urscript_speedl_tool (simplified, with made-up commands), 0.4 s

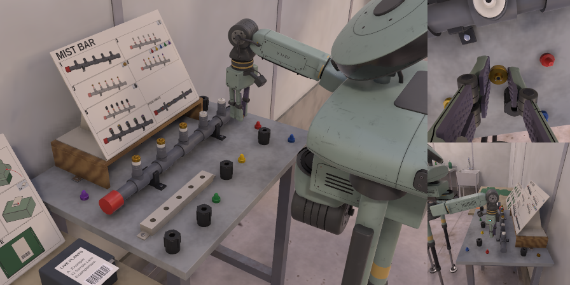R 81 713 1322, -1 100 0, 71 0 70, 20. Base. Camera 798, 0 53 85, 100 0 0

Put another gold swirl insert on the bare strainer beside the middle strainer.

speedl(in_tool([0.068, -0.135, -0.126, 0.01, 0.00, -0.18]), a=5)
rq_move(233)
set_base([0.000, 0.000, 0.000])
